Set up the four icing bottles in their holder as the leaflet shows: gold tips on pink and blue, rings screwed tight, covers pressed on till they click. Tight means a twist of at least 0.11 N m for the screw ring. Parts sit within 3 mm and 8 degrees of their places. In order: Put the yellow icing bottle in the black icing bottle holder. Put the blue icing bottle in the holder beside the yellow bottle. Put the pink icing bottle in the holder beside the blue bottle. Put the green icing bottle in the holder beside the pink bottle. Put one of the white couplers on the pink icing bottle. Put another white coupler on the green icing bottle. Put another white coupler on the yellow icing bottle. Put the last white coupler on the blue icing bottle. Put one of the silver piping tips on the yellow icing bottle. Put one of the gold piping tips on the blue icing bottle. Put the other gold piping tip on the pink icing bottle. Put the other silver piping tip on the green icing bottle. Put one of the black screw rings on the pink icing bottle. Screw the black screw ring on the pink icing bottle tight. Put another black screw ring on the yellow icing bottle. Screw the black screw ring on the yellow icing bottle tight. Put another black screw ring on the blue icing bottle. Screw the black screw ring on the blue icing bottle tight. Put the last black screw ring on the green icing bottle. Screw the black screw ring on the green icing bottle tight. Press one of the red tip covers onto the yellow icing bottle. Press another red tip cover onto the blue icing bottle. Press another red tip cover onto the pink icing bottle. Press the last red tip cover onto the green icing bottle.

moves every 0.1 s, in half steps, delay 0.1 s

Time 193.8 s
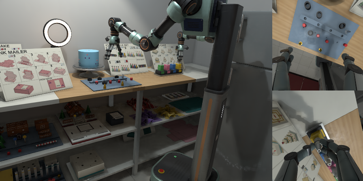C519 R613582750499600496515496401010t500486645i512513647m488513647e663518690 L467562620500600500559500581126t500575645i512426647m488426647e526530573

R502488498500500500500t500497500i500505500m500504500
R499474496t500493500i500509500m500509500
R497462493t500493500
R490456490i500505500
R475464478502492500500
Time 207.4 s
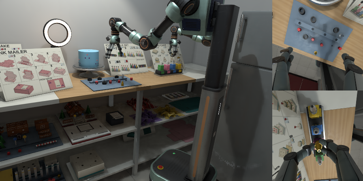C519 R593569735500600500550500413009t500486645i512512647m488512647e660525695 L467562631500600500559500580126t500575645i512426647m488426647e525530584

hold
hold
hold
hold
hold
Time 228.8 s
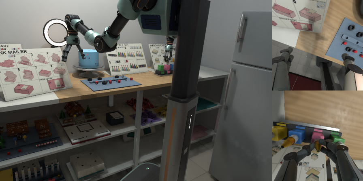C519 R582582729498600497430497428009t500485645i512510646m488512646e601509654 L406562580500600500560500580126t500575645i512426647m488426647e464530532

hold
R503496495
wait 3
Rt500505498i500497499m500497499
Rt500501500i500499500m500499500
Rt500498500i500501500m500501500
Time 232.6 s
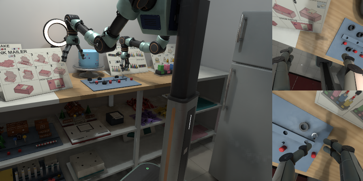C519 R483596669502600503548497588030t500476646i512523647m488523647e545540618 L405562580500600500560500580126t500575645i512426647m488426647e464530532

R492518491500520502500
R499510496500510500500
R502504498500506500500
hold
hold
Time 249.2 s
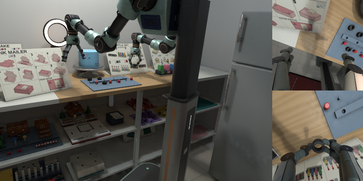C519 R510586690499600500404499472023t500480645i512520647m488520647e571536636 L406562580500600500560500580126t500575645i512426647m488426647e464530532

R602460562500450500500
R603460559500450498500
R601460556500452498500
R603460559500450500500
R601460560500450500500
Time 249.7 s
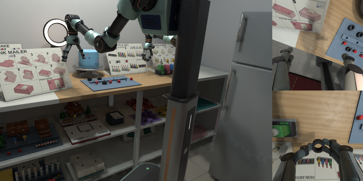C519 R537575707499600499427499432023t500480645i512520647m488520647e592522648 L406562580500600500560500580126t500575645i512426647m488426647e464530532

R603462557500450500500
R601464556500452500500
R603466557500452500500
R600472554500452498500
R586484546500458500500
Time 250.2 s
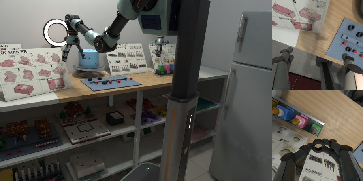C519 R562567722499600498460498408023t500480645i512520647m488520647e602509653 L406562580500600500560500580126t500575645i512426647m488426647e464530532

R568496534502468500500
R545508520502476500500
R522514508502486498500
R508512498500492498500
R504506497
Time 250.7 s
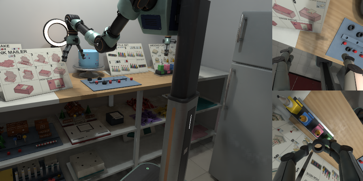C519 R578568731500600498487498401023t500480645i512520647m488520647e602505656 L406562580500600500560500580126t500575645i512426647m488426647e464530532

R501500496502498500500
hold
hold
hold
hold
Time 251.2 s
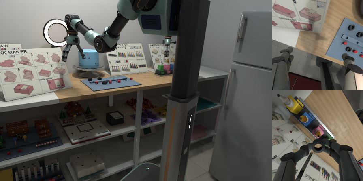C519 R578569731500600498489498401023t500480645i512520647m488520647e602505656 L406562580500600500560500580126t500575645i512426647m488426647e464530532

R499498496
hold
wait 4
R501496494
hold
R501496494
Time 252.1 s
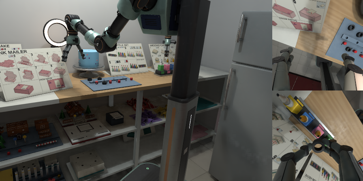C519 R578569731500600498489498401023t500480645i512520647m488520647e602505655 L406562580500600500560500580126t500575645i512426647m488426647e464530532

hold
hold
R509502494498500502500
R517508493
R521516492
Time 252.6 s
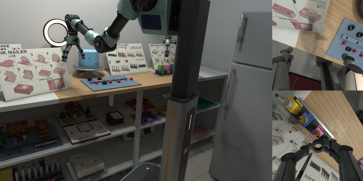C519 R580570730499600498489497401023t500480645i512520647m488520647e603505655 L406562580500600500560500580126t500575645i512426647m488426647e464530532

R521524492498500500500
R515532493
R505532495
R501530496
R499524496
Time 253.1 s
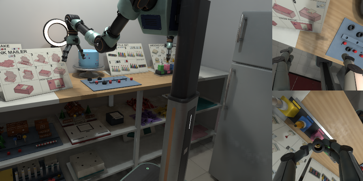C519 R583578730499600496489496401023t500480645i512520647m488520647e602507655 L406562580500600500560500580126t500575645i512426647m488426647e464530532

R499512496502500500500
R501504496
hold
R501498496
hold
hold
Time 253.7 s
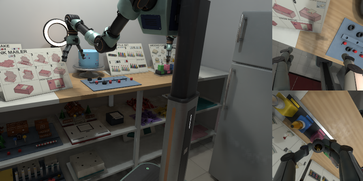C519 R583581730499600497489497401023t500480645i512520647m488520647e600509654 L406562580500600500560500580126t500575645i512426647m488426647e464530532

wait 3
R499498496
R499500496
R499504496
R501504496
R501504496
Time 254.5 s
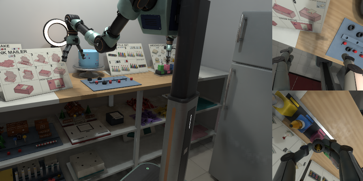C519 R582582730499600497489497401023t500480645i512520647m488520647e599509654 L406562580500600500560500580126t500575645i512426647m488426647e464530532

R501502496
R499504494
hold
R499506496
hold
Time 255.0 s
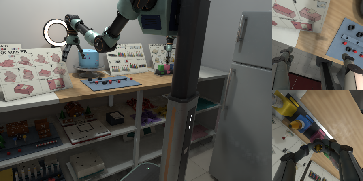C519 R582583730499600497489497401023t500480645i512520647m488520647e599510654 L406562580500600500560500580126t500575645i512426647m488426647e464530532

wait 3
Rt500521492m500482493
R499504494
R499502496
hold
R501500496
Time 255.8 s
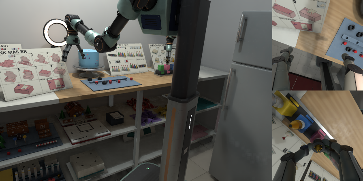C519 R582583730499600497489497401023t500480645i512520646m488520646e598510655 L406562580500600500560500580126t500575645i512426647m488426647e464530532

R503498493
hold
R498498492
R497498494
R501500494
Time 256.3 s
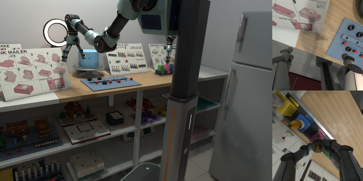C519 R582582730499600497489497401023t500479645i512520646m488520646e599510654 L406562580500600500560500580126t500575645i512426647m488426647e464530532

R501502496
R501502496
hold
hold
R500500498
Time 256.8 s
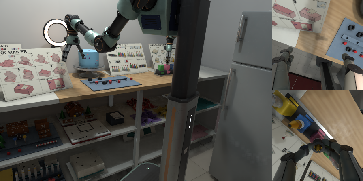C519 R582583729499600497489497401023t500479645i512520646m488520646e599510654 L406562580500600500560500580126t500575645i512426647m488426647e464530532

hold
R498500498
R498498500
R500498500
R502498498
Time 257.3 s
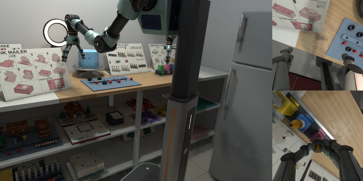C519 R582582730499600497489497401023t500479645i512520646m488520646e598510655 L406562580500600500560500580126t500575645i512426647m488426647e464530532

R506496497
hold
R503500495
R501502494
hold
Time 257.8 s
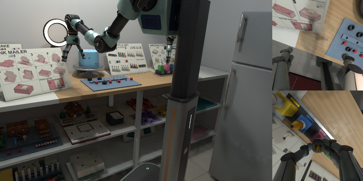C519 R583582730499600497489497401023t500479645i512519646m488520646e598509655 L406562580500600500560500580126t500575645i512426647m488426647e464530532

R501504496
R499504496
R501500496
R505498493
R505500495
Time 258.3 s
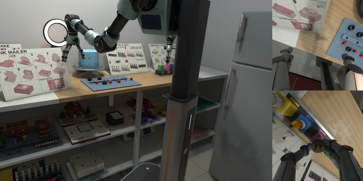C519 R582582730499600497489497401023t500479645i512519646m488520646e598509655 L406562580500600500560500580126t500575645i512426647m488426647e464530532

R503498493
R500498492
hold
R501496494
hold
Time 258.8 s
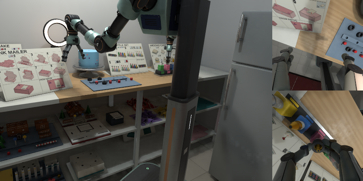C519 R583582730499600497489497401023t500479645i512519646m488520646e600509654 L406562580500600500560500580126t500575645i512426647m488426647e464530532

R501500494
Rt500522491i500484495
R499502496
R499502496
hold
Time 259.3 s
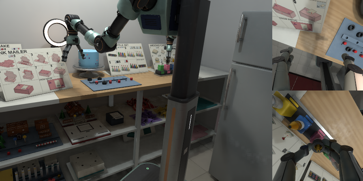C519 R583582729499600497489497401023t500479645i512520646m488520646e600509654 L406562580500600500560500580126t500575645i512426647m488426647e464530532

hold
R501500494
R499498494
hold
R496496499
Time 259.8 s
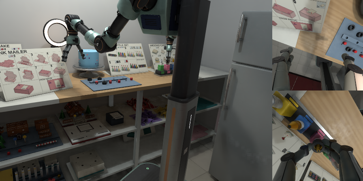C519 R582582729499600497489497401023t500479645i512520646m488520646e600509654 L406562580500600500560500580126t500575645i512426647m488426647e464530532

R496498499
R497500496
R499502494
hold
R501502496
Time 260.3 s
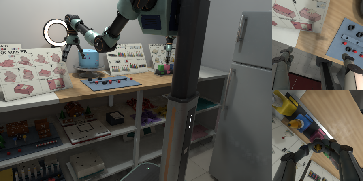C519 R582582729499600497489497401023t500479645i512520647m488520646e599510654 L406562580500600500560500580126t500575645i512426647m488426647e464530532

hold
R502500498
R500500498
R498500498
R500498500
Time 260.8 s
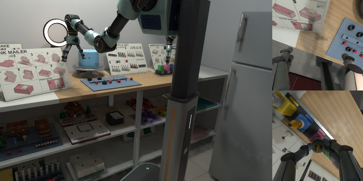C519 R582582730499600497489497401023t500479645i512520647m488520646e599510654 L406562580500600500560500580126t500575645i512426647m488426647e464530532

R502498502
R500498500
R502496498
hold
R503500495
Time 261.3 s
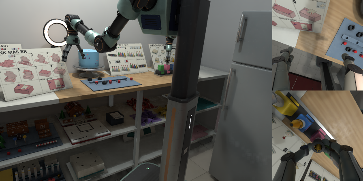C519 R582582730499600497489497401023t500479645i512520647m488520646e598509655 L406562580500600500560500580126t500575645i512426647m488426647e464530532

R503502495
hold
R499502496
hold
R502504498
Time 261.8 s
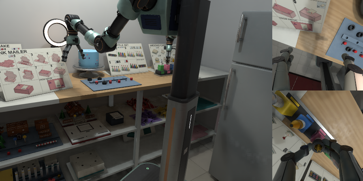C519 R582582730499600497489497401023t500479645i512520647m488520646e598509655 L406562580500600500560500580126t500575645i512426647m488426647e464530532

R502502498
R503500495
R503500495
R501502496
hold
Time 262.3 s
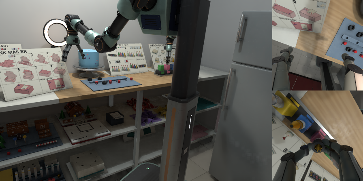C519 R582583730499600497489497401023t500479645i512520647m488520646e598509655 L406562580500600500560500580126t500575645i512426647m488426647e464530532

R501504496
hold
R503502495
R503500493
R501502494
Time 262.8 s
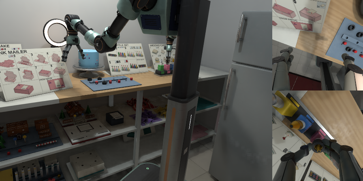C519 R583582730499600497489497401023t500479645i512520647m488520646e598509655 L406562580500600500560500580126t500575645i512426647m488426647e464530532

hold
R501504496
R501506496
hold
R502502491
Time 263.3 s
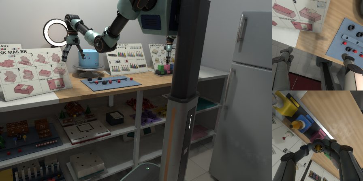C519 R582583730499600497489497401023t500479645i512520647m488520646e598509655 L406562580500600500560500580126t500575645i512426647m488426647e464530532

R503502493
hold
R501504496
R501504496
hold
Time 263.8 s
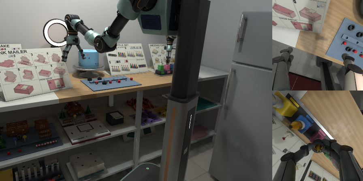C519 R583583730499600497489497401023t500479645i512520647m488520646e599509655 L406562580500600500560500580126t500575645i512426647m488426647e464530532

R501502496
R500500492
hold
R500500492
R497498494
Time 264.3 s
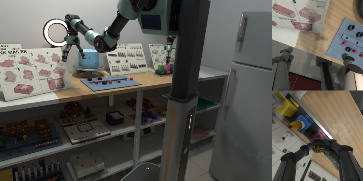C519 R583582730499600497489497401023t500479645i512520647m488520646e600509654 L406562580500600500560500580126t500575645i512426647m488426647e464530532

hold
R498496498
R502494498
R503496495
R503500495
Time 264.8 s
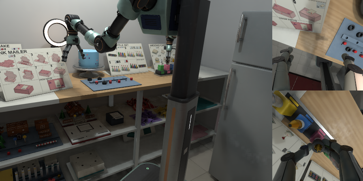C519 R582582730499600497489497401023t500479645i512520647m488520646e599510654 L406562580500600500560500580126t500575645i512426647m488426647e464530532

R501502496
R499504496
R499504496
R499504496500500502500
R501504494
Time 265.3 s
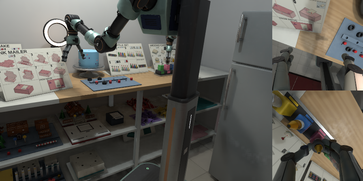C519 R582584730499600497489497401023t500480645i512520647m488520646e599510654 L406562580500600500560500580126t500575645i512426647m488426647e464530532

R501506494500500502500
hold
R501506496
R501506496500500502500
hold
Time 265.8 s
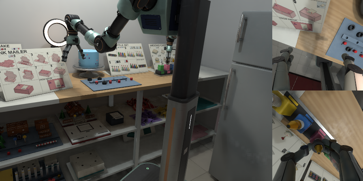C519 R582584730498600498489497401023t500479645i512520647m488520646e599510654 L406562580500600500560500580126t500575645i512426647m488426647e464530532

hold
R501504496
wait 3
R501502496
hold
R502500498
R503498495
R503498493
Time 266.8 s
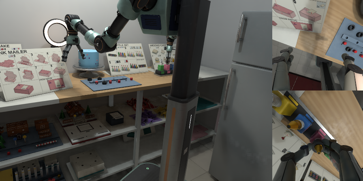C519 R582584730497600498489497401023t500479645i512520647m488520646e599510654 L406562580500600500560500580126t500575645i512426647m488426647e464530532

R501498494
R499496494
R499498494
R501500496
R501502496
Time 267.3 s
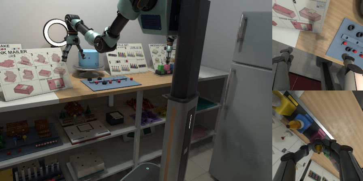C519 R582584730497600498489497401023t500479645i512520647m488520646e600510654 L406562580500600500560500580126t500575645i512426647m488426647e464530532

R499502494
hold
hold
R499500496
R497500496
R498498498
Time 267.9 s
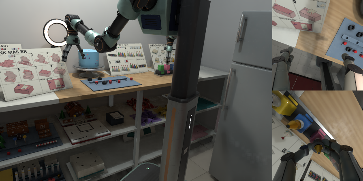C519 R582584730497600498489498401023t500479645i512520647m488520646e600510654 L406562580500600500560500580126t500575645i512426647m488426647e464530532

R500496498
R500498498
R500500498
R499502496
hold
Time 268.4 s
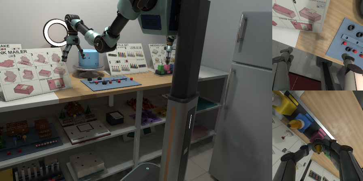C519 R582584730497600498489497401023t500479645i512520647m488520646e599510654 L406562580500600500560500580126t500575645i512426647m488426647e464530532

R502504498
R502502498
R502500498
R502500500
R504498499
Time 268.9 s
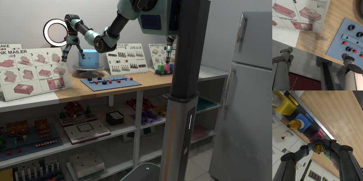C519 R582584730497600498489497401023t500480645i512520647m488520646e598510655 L406562580500600500560500580126t500575645i512426647m488426647e464530532

R506498497
R505498495
R505496493
R503496493
R503498493
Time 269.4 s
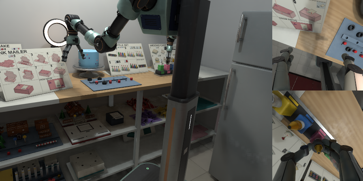C519 R583583730497600498489497401023t500479645i512520647m488520646e600509654 L406562580500600500560500580126t500575645i512426647m488426647e464530532

R501500494
hold
R501502494
R503502495
R503504495
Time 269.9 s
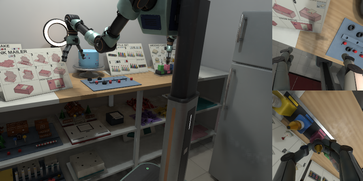C519 R583584730497600498489498401023t500479645i512520647m488520646e600509654 L406562580500600500560500580126t500575645i512426647m488426647e464530532

R503502493
R502500491
hold
R501500494498500500500
R500496492
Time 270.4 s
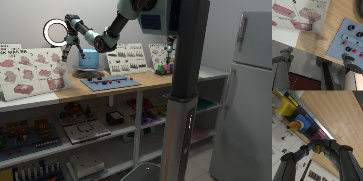C519 R583584729497600498489498401023t500479645i512519647m488520646e601509654 L406562580500600500560500580126t500575645i512426647m488426647e464530532

R498498490
R498498492
R497496496
R495496497
R495500495
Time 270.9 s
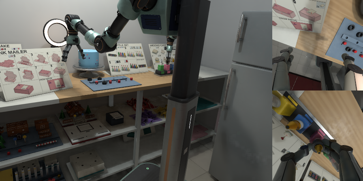C519 R582583729497600497489497401023t500479645i512520647m488520646e601510654 L406562580500600500560500580126t500575645i512426647m488426647e464530532

R499502494
R499504494
hold
R499502494
R497500496
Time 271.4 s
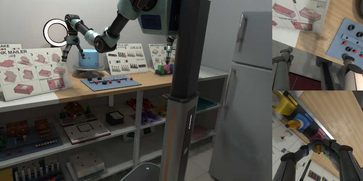C519 R582584729497600498489497401023t500479645i512520647m488520646e600510654 L406562580500600500560500580126t500575645i512426647m488426647e464530532

R497498496
hold
hold
R499498496500524502500t500527487i500480493m500480492
R499500496500552502500i500479492m500479491
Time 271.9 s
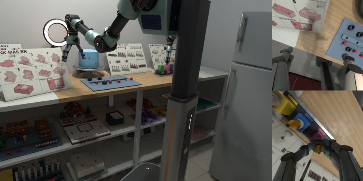C519 R582584730497600497487497401023t500479645i512520647m488520646e599510654 L406562580500600500560500580126t500575645i512426647m488426647e464530532

R499500494500580500500t500528486
R499498494500600500500
R499498494500610500500
R501500494500612502500
R499500494500612502500
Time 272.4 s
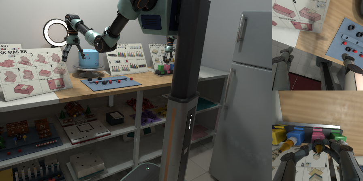C519 R582584729496600501418497443023t500480645i512520647m488520646e603509653 L406562580500600500560500580126t500575645i512426647m488426647e464530532

R498500492498612502500
R499498494500610502500
R497498494500608500500
R497500494498610500500
R497500494500610502500
